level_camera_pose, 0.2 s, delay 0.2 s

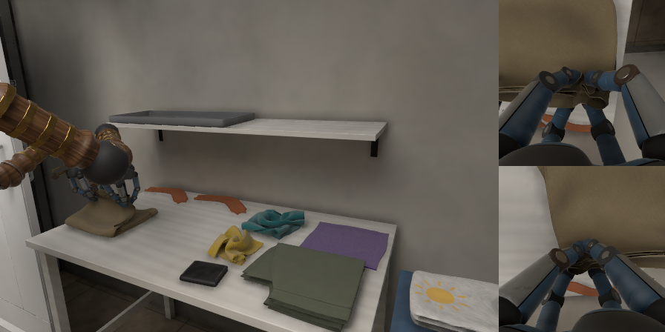R -499 447 1228, 1 97 24, -33 -22 92, 1, tips 0 -6 181, 11 1 183, -2 15 180, -17 4 179. L -654 446 1312, 21 97 11, -96 23 -16, 12, tips 0 18 177, 16 1 182, 0 -13 179, -5 -1 181. Base. Camera 545, -1 25 97, 100 3 0
R375612557501597524467478592001t500500500i500500500m500500500r500500500 L336612578521597511404523484012t500500500i500500500m500500500r500500500 B500500500

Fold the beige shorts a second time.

R379619563500598519467482593000t500538472i446499454m502452459r546496462 L340619584518598507403519483000t500472481i449498457m500546461r549502458
